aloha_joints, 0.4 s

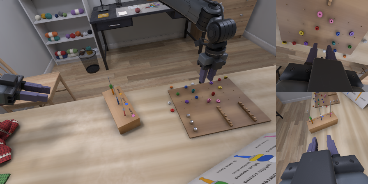R joints 2 68 -65 99 -20 28 10, 211 -225 191, 7 85 -52, 100 -7 0, 30. L joints -18 0 31 90 -32 -72 -3, 256 407 80, 0 -1 -100, -6 -100 1, 29. Torso joints 786. Base. Camera 648 17 512, -70 14 -70, 29 95 -10
[-0.311, 0.000, 0.548, 1.567, -0.566, -1.259, -0.046, 0.31, 0.036, 1.191, -1.133, 1.731, -0.344, 0.485, 0.169, 0.32, 0.786, 0.000, 0.000, 0.000]

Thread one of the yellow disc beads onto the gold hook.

[-0.178, 0.133, 0.621, 1.295, -0.576, -1.167, -0.108, 0.31, 0.036, 1.191, -1.134, 1.731, -0.345, 0.486, 0.168, 0.32, 0.786, 0.000, 0.000, 0.000]
